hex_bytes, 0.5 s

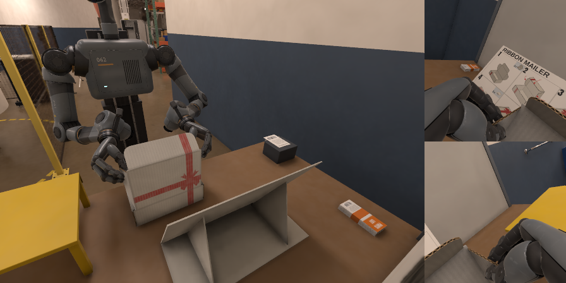R -256 371 449, 76 49 -43, -49 0 -87, 0, tips 17 40 124, 24 56 125, 6 54 124, -13 51 120. L -40 372 567, -5 48 -87, -100 0 6, 0, tips 18 -39 123, 24 -55 125, 6 -53 125, -13 -49 120. Base. Camera 563, 1 50 87, 100 -2 0

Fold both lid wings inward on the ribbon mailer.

6BF6E478E7068A3817FFF8008008008008008008008008008008008006BC9187918F48917E3FFF8008008008008008008008008008008008007FF800802
